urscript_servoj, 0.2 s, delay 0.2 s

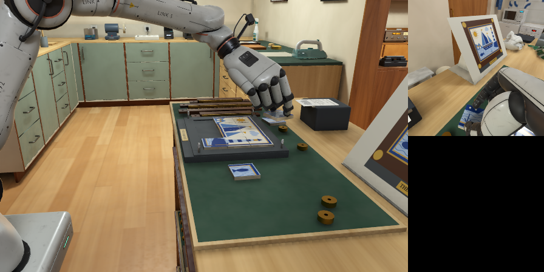R joints -34 24 78 -70 78 107, 734 263 103, 47 19 -86, 36 -93 0, 19, tips 21 39 177, 21 94 178, 9 64 89, -15 62 79, -31 59 72. Torso joints 330. Base. Camera 421 -562 346, 12 93 -36, 99 -13 1
servoj([-0.5969, 0.4155, 1.3695, -1.2139, 1.3636, 1.8645])
rq_move(220)
set_thumb([0.021, 0.039, 0.177])
set_index([0.021, 0.094, 0.178])
set_middle([0.009, 0.064, 0.089])
set_ring([-0.015, 0.062, 0.079])
set_little([-0.031, 0.059, 0.072])
set_torso([0.330])
set_base([0.000, 0.000, 0.0000])

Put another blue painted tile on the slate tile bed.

servoj([-0.5371, 0.0656, 1.8146, -0.9767, 0.8444, 1.6797])
rq_move(248)
set_thumb([0.024, 0.066, 0.169])
set_index([0.025, 0.067, 0.169])
set_ring([-0.015, 0.061, 0.079])
set_little([-0.030, 0.059, 0.072])
set_base([0.000, 0.000, 0.0003])
